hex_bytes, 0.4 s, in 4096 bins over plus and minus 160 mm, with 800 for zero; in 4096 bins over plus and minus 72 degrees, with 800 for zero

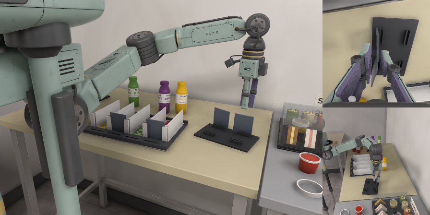R 285 270 791, -1 100 0, -56 0 -83, 16. Base. Camera 1241, 0 34 94, 100 -1 0

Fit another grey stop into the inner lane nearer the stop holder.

8018178E68018067F9DDD800800800
